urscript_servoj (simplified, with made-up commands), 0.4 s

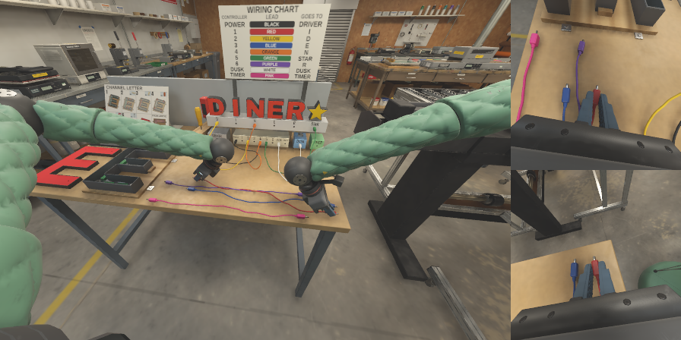R joints 111 31 -125 128 -89 100 3, 557 -192 890, -1 -64 -77, -100 1 0, 12. L joints 104 49 -119 123 -111 105 -29, 662 332 891, 13 63 -77, 98 -20 0, 12. Torso joints 600. Base. Head 8 38. Camera 149 14 1371, 77 11 -62, 14 -99 0
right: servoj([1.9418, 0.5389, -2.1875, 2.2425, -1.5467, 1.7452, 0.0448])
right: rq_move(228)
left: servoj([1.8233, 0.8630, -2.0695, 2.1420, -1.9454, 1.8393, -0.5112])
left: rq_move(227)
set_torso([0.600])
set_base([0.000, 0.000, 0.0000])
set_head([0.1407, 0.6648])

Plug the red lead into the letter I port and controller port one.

right: servoj([2.0260, 0.4715, -2.1070, 2.1944, -1.5494, 1.7705, -0.1386])
right: rq_move(255)
left: servoj([1.9133, 0.8852, -2.0248, 2.1721, -1.9813, 1.8029, -0.6720])
left: rq_move(255)
set_base([0.000, 0.000, 0.0002])
